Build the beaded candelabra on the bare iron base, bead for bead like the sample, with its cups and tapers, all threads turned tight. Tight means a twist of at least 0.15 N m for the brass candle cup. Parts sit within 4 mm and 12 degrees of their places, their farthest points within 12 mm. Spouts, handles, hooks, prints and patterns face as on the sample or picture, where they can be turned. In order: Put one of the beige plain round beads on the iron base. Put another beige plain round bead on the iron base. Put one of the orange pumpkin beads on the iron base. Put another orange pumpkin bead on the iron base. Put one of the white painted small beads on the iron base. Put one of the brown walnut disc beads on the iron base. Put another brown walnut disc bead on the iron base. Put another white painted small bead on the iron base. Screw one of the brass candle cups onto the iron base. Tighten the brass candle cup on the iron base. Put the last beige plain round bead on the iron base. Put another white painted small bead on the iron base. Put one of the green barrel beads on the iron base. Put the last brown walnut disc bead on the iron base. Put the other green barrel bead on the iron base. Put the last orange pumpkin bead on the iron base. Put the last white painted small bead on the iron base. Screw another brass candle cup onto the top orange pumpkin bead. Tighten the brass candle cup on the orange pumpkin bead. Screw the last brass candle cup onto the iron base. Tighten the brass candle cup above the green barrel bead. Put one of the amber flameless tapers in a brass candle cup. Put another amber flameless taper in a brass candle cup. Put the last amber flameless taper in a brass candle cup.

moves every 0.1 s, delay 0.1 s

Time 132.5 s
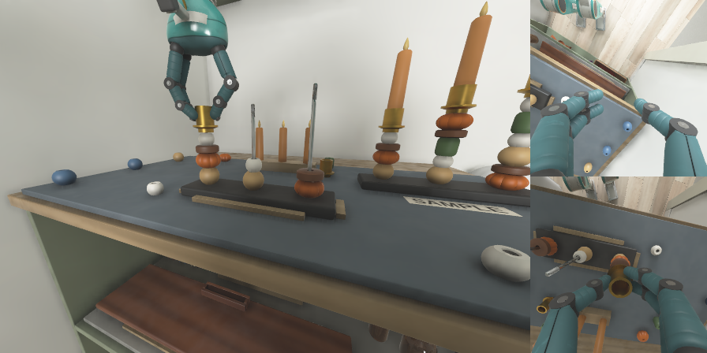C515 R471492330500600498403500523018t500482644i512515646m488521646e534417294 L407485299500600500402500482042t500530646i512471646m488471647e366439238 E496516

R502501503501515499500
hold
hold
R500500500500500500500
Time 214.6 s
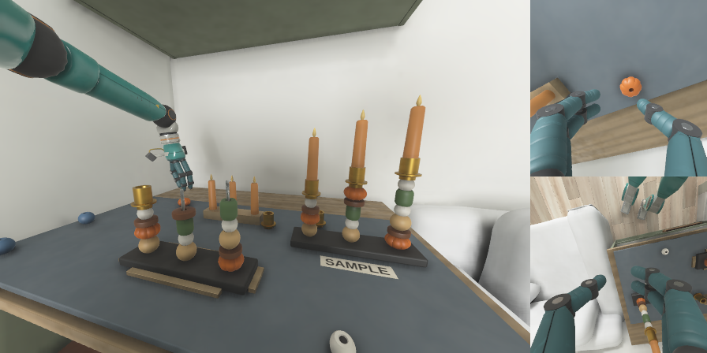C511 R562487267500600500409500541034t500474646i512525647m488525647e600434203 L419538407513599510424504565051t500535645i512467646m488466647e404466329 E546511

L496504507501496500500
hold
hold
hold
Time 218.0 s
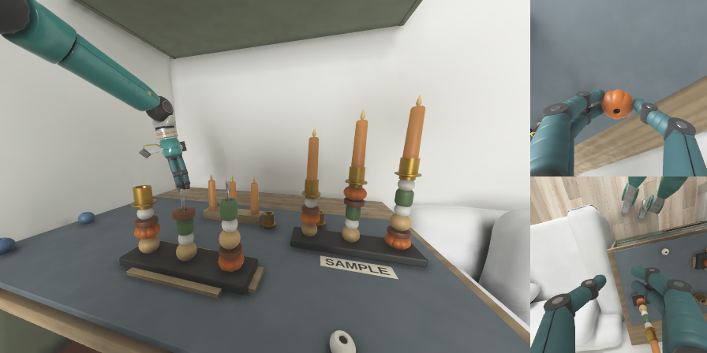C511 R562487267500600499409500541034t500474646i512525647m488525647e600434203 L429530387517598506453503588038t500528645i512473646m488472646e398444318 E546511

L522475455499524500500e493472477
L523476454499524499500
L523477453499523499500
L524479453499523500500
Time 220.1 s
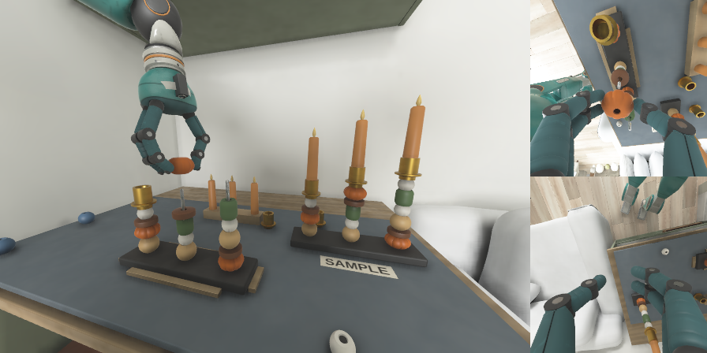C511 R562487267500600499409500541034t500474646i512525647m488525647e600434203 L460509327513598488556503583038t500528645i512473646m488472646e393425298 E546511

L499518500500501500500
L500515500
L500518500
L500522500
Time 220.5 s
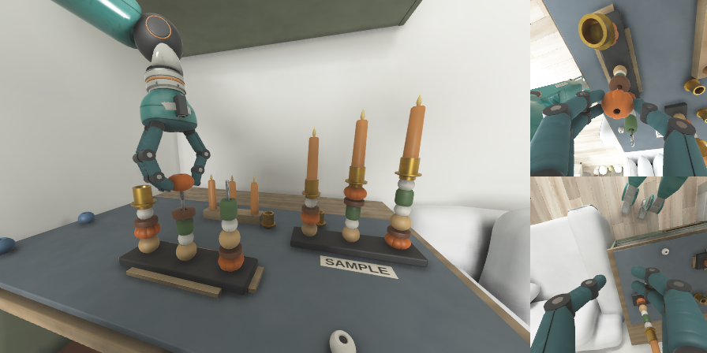C511 R562487267500600500409500541034t500474646i512525647m488525647e600434203 L460517327513598488557503582038t500528645i512473646m488472646e395427301 E546511

L500519500
L500513500t500495499i500503500m500504499
L500507500t500498500i500501500m500501500
Lt500501500i500499500m500499500
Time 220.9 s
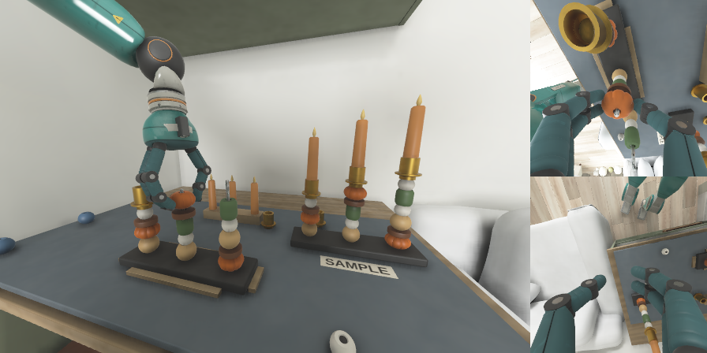C511 R562487267500600499409500541034t500474646i512525647m488525647e600434203 L460524327513598487557503582038t500528645i512473646m488472646e395429304 E546511

Lt500502500i500498500m500498500
Lt500503500i500497500m500497500
Lt500504500i500496500m500496500
Lm500497500
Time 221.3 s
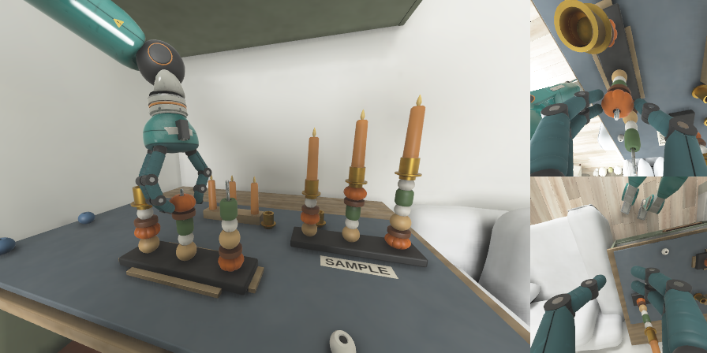C511 R562487267500600500409500541034t500474646i512525647m488525647e600434203 L460524327513598488557503582044t500531645i512470646m488469647e395429304 E546511

hold
hold
Lt500501500i500499500
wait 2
L500493500
L500486500
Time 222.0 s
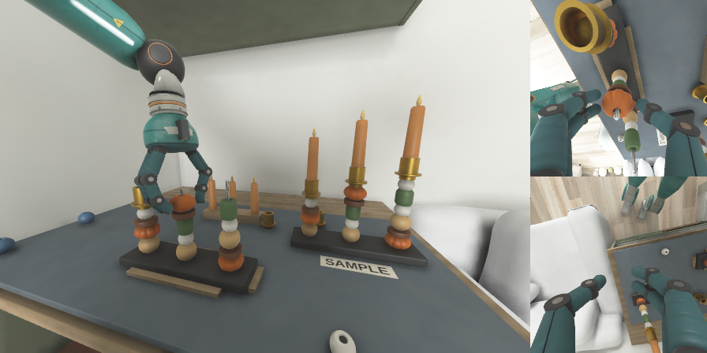C511 R562487267500600499409500541034t500474646i512525647m488525647e600434203 L460523327512598488557503582049t500533645i512468646m488467647e395429304 E546511

L500477500
L502472499t500496500i500504500m500504500
L511474496500499500500t500495500i500505500m500505500
L523479492501498501500t500495500m500505500e501507509
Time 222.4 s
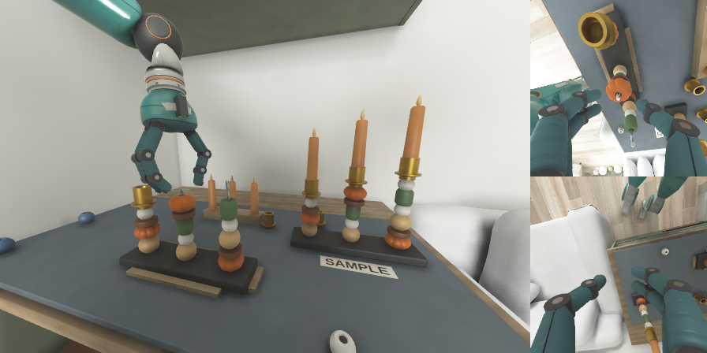C511 R562487267500600500409500541034t500474646i512525647m488525647e600434203 L462513327513598488556503583044t500531645i512470646m488470647e394426300 E546511

L533480488501497502500t500495500i500505500m500505500
L539478485501496502500t500496499i500502499m500503499
L536482483501497501500t500487496i500510497m500510497
L529487482501497501500t500496499i500503499m500503499
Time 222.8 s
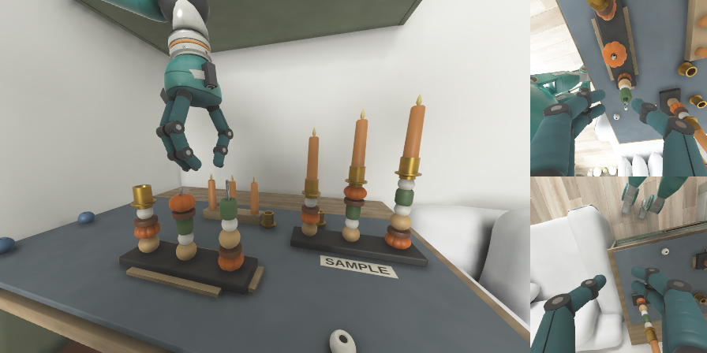C511 R562487267500600499409500541034t500474646i512525647m488525647e600434203 L477504321510599490552503585031t500524644i512475645m488476646e398435312 E546511

L525489482500497501500t500502501i500498501m500499501e520561549
L526490480500497500500i500497502m500497502e535570551
Re500499500 L530490475501497501500e554557546
L532491470502496502500e566536536
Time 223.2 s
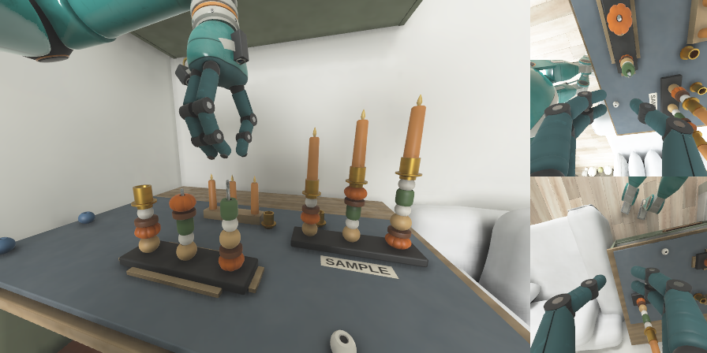C511 R562487267500600499409500541034t500474646i512525647m488525647e600433203 L488499312510599492548503588033t500525645i512475646m488476647e412460333 E546511

L534490464502496502500
L535492461501496501500e573504516
L535501460501495502500e570495509
L534508464501494502500e565495502
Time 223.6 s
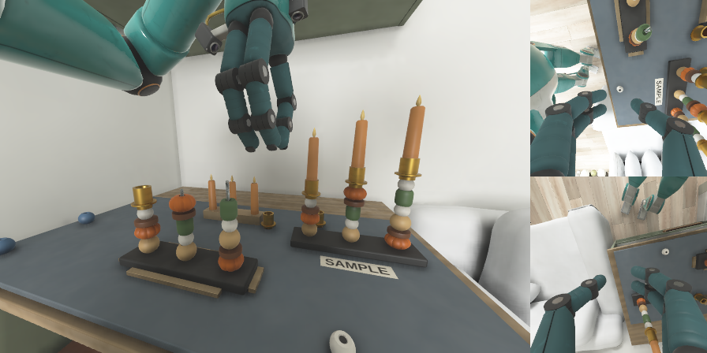C511 R562487267500600499409500541034t500474646i512525647m488525647e600433203 L503497296507600495542501591033t500526645i512475647m488476647e443464342 E546511

L531520470501494502500
L526533477501494502500
L520542486501494502500
L515548495501494502500
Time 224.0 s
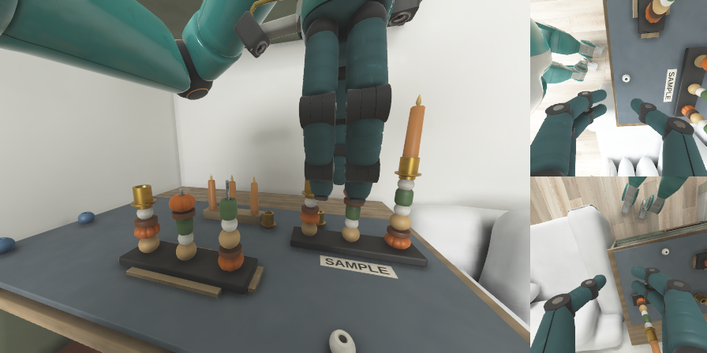C511 R562487267500600499409500541034t500474646i512525647m488525647e599433203 L515510286504600498534501594033t500526645i512475647m488476647e463470341 E546511

L510551501501495502500
L507550504501495501500
L505547507501496501500
L503539507501497501500
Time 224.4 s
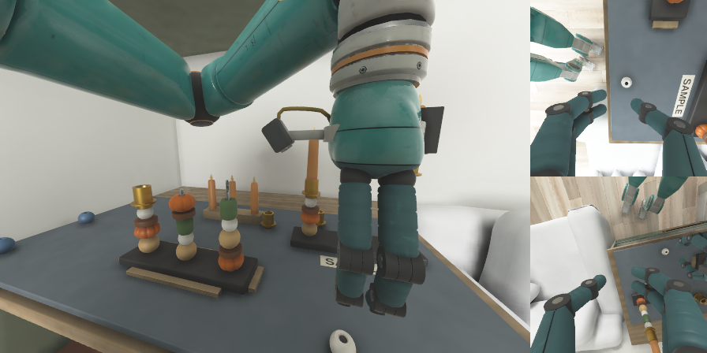C511 R562487267500600500409500541034t500474646i512525647m488525647e600433203 L519532288500600500527500596033t500526645i512475647m488476647e465483340 E546511

L502527505500498500500
L501516503500499500500
hold
hold
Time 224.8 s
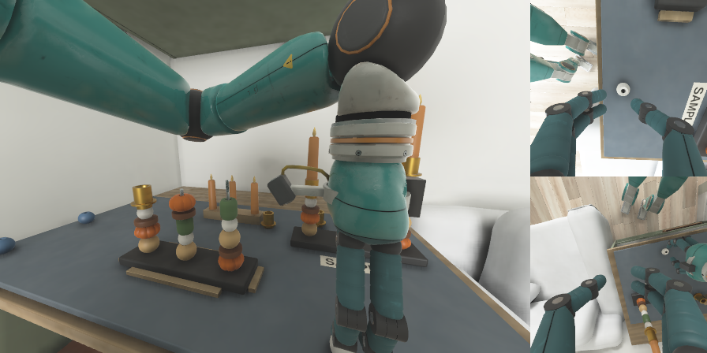C511 R562487267500600500409500541034t500474646i512525647m488525647e600433203 L519540290500600500525500597033t500526645i512475647m488476647e464488339 E546511

hold
L500504502
L501510504500499500500
L501518506
L501523507
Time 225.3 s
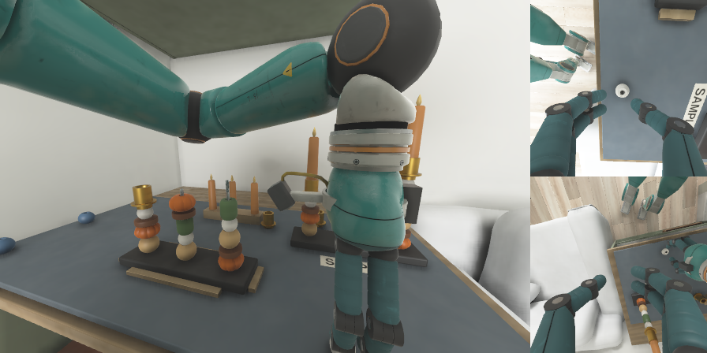C511 R562487267500600500409500541034t500474646i512525647m488525647e600433203 L519543291500600500525500597033t500526645i512475647m488476647e462490339 E546511

L501523504
L500518501
L500513500
L500510500
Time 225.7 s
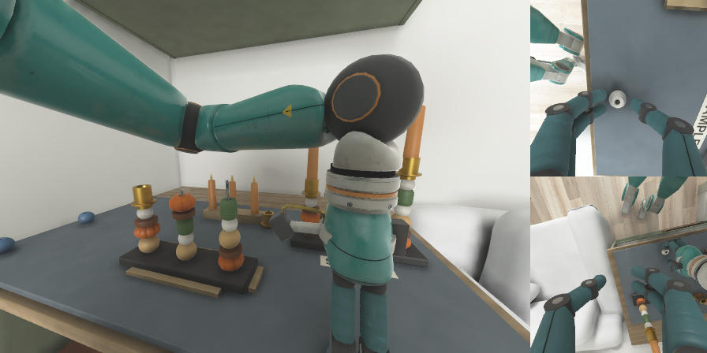C511 R562487267500600500409500541034t500474646i512525647m488525647e600433203 L519551292500600500524500597033t500526645i512475647m488476647e461494338 E546511

hold
hold
hold
L500500500t500495500i500505500m500505500
hold
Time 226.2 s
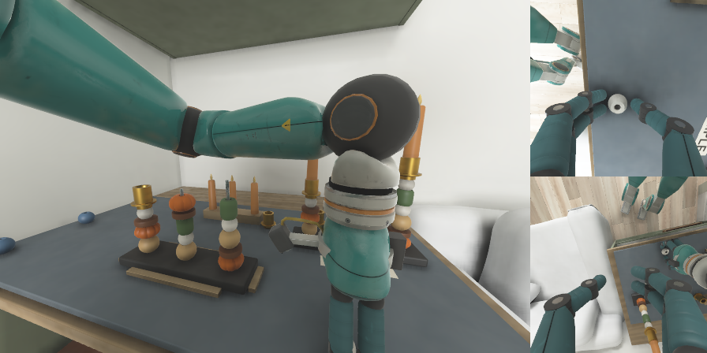C511 R562487267500600500409500541034t500474646i512525647m488525647e600433203 L519553292500600500524500597033t500526645i512475647m488476647e460495338 E546511

Li500505500m500505500
Lt500495500i500505500m500505500
Lt500498499i500502499m500503499
Lt500492497i500506498m500507498
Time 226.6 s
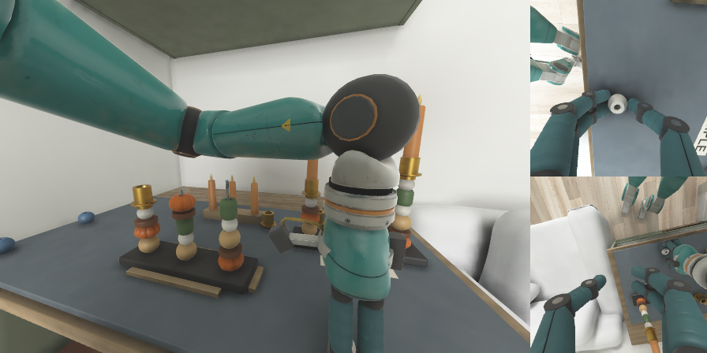C511 R562487267500600500409500541034t500474646i512525647m488525647e600433203 L519553292500600500524500597021t500520645i512481647m488481647e460495338 E546511

Lt500486495i500510497m500511496
Lt500484494i500512496m500513495
hold
Lt500485494m500514495
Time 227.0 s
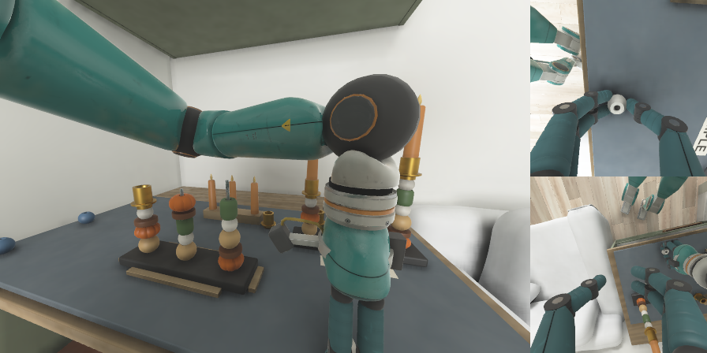C511 R562487267500600500409500541034t500474646i512525647m488525647e600433203 L519553292500600500524500597017t500518644i512484646m488483646e460495338 E546511

hold
hold
L500493500
L500485501
L497478503
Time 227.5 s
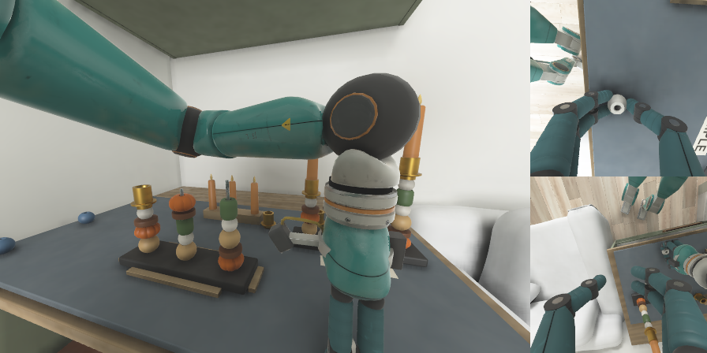C511 R562487267500600499409500541034t500474646i512525647m488525647e600433203 L519551292500600500524500597017t500518644i512484646m488483646e461493338 E546511

L492475506500501500500e492480506
L484470514500503500500
L475467521500504500500
L470464524500505500500
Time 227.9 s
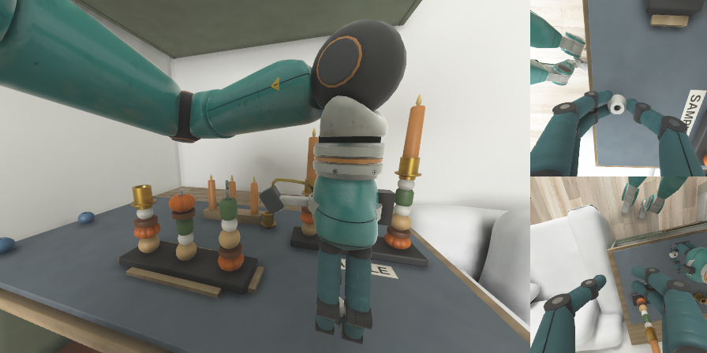C511 R562487267500600500409500541034t500474646i512525647m488525647e599433203 L514540296500600500527500596017t500518644i512484646m488483646e452483341 E546511

L469463525500506500500
L469463525500505501500
L469463525500505501500
L469462526500505500500
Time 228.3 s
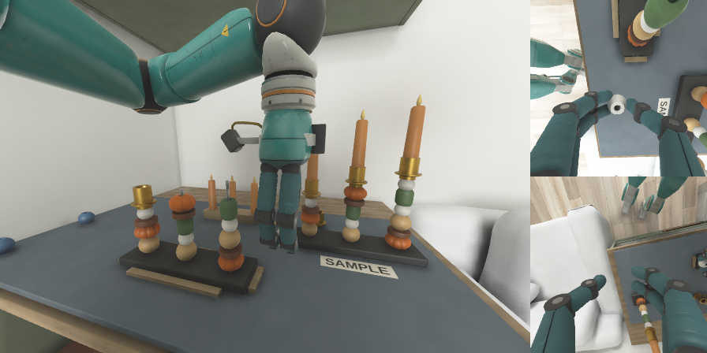C511 R562487267500600500409500541034t500474646i512525647m488525647e600433203 L501524307500600500534500594017t500518644i512484646m488483646e431469340 E546511

L470463526500505500500
L471465524500505501500
L474468522500505501500
L481476517
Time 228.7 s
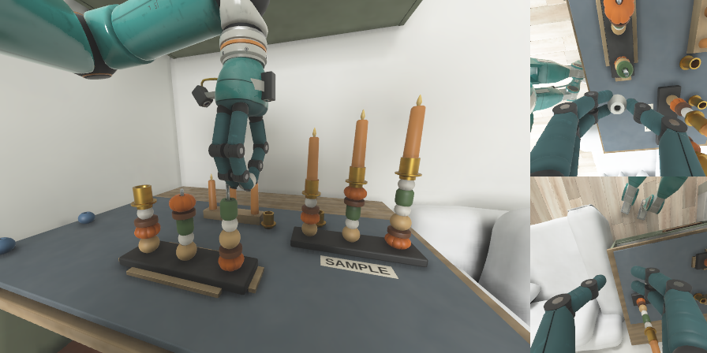C511 R562487267500600500409500541034t500474646i512525647m488525647e600433203 L488508317500600500542500591017t500518644i512484646m488483646e413455332 E546511

L488486510500502500500
L495494505
hold
L500500500
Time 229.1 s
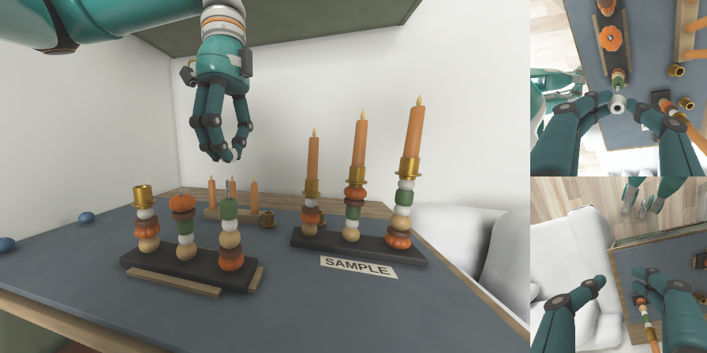C511 R562487267500600500409500541034t500474646i512525647m488525647e600433203 L483502321501600500544500590017t500518644i512484646m488483646e409452329 E546511

hold
L500501500
L499505500
L498511501
L498516501
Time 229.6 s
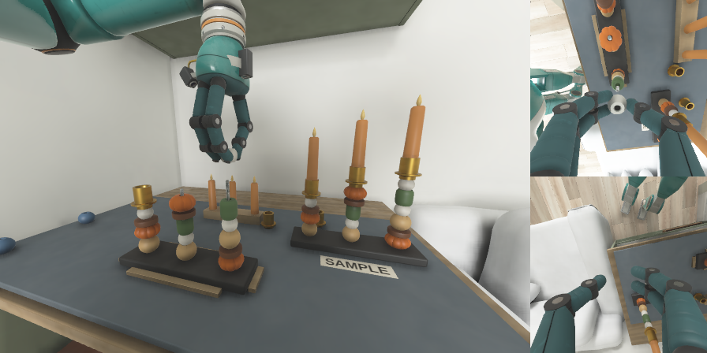C511 R562487267500600500409500541034t500474646i512525647m488525647e600433203 L483504321500600500544500590017t500518644i512484646m488483646e408452329 E546511

L498518501
L499516500
L499514500
L500516500
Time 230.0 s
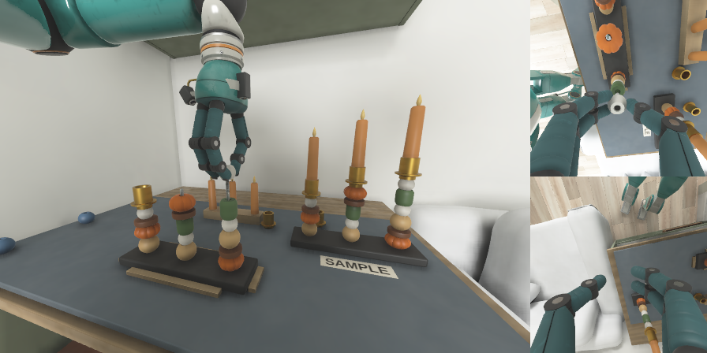C511 R562487267500600500409500541034t500474646i512525647m488525647e600433203 L482511321500600500544500590017t500518644i512484646m488483646e407453329 E546511

L500518500
L500516500
L500512500t500488496i500508498m500510497
Lt500496499i500503499m500503499
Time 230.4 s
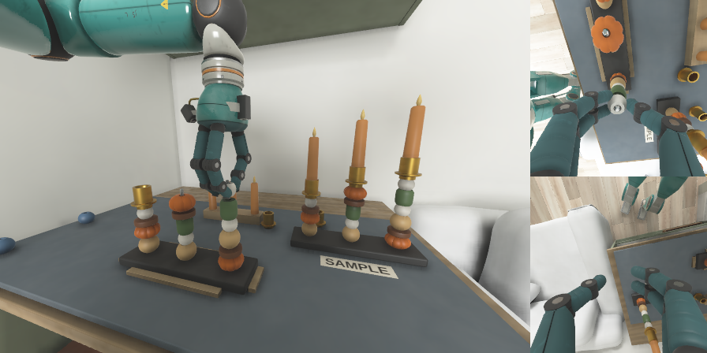C511 R562487267500600500409500541034t500474646i512525647m488525647e600433203 L482518321500600500544500590017t500518645i512484646m488483646e408455329 E546511

L500502500t500501500i500499500m500499500
L500501500t500503500i500497500m500498500
Lt500507501i500493501m500493501
Lt500506501i500494501
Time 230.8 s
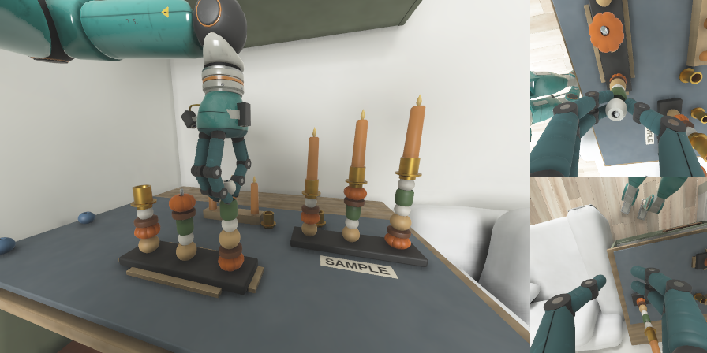C511 R562487267500600500409500541034t500474646i512525647m488525647e600433203 L482519321500600500544500590018t500518644i512483646m488482646e408455329 E546511

Li500495501
Lm500498500
Lt500502500
Li500499500m500499500
